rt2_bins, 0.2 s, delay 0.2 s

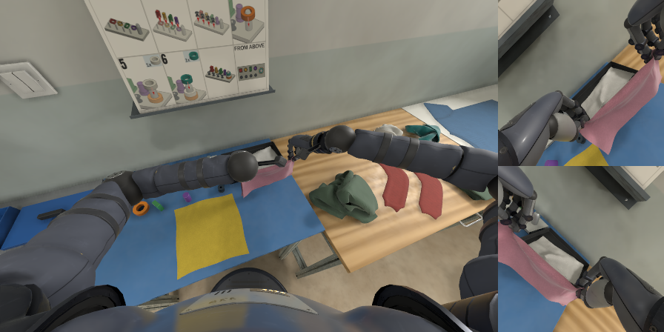R 546 -169 169, 5 4 -100, 87 49 6, 0, tips 11 44 123, 22 51 126, 4 57 124, -12 48 122, -27 50 109. L 481 17 164, 6 1 -100, -99 -16 -6, 0, tips 16 -53 119, 23 -56 125, 4 -54 123, -12 -52 122, -28 -54 109. Base. Head 0 52. Camera 125 0 660, 62 0 -79, 0 -100 0

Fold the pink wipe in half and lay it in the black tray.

0 145 135 128 128 129 129 255 128 128 128 128 128 128 128 128 128 128 128 128 128 128 128 145 134 127 127 130 128 255 128 128 128 128 128 128 128 128 128 128 128 128 128 128 128 128 128 128 128 128
